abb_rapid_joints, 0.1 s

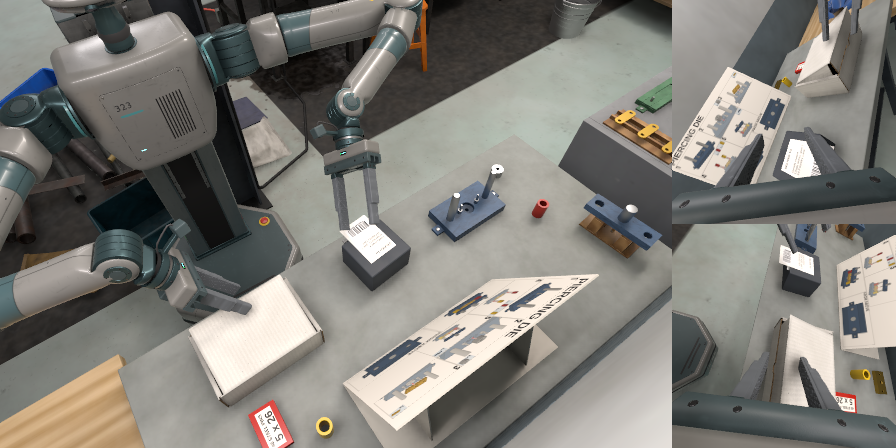R joints 85 37 -78 114 -95 67 -20, 595 -25 115, 20 51 -84, 96 5 27, 54. L joints 111 76 -119 139 -149 40 25, 591 273 152, 79 -37 -48, -61 -51 -61, 74. Torso joints 646. Base. Camera 1036 -3 905, -51 25 -82, 51 86 -5
T_ROB_R: MoveAbsJ [84.7,37.2,-77.7,114.4,-95.4,66.9,-19.7], vmax, fine, tool0;
T_ROB_R: g_MoveTo 54.3;
T_ROB_L: MoveAbsJ [111.1,75.7,-118.7,139.4,-148.8,40.4,24.6], vmax, fine, tool0;
T_ROB_L: g_MoveTo 73.9;
Set_torso [646.3];
Set_base [0.0,0.0,0.0];

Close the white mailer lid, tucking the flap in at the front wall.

T_ROB_R: MoveAbsJ [83.4,37.1,-78.1,113.8,-93.6,67.1,-20.3], vmax, fine, tool0;
T_ROB_R: g_MoveTo 53.8;
T_ROB_L: MoveAbsJ [113.6,84.2,-120.7,139.4,-136.8,33.4,-2.2], vmax, fine, tool0;
Set_torso [644.8];
Set_base [0.1,-0.1,0.0];
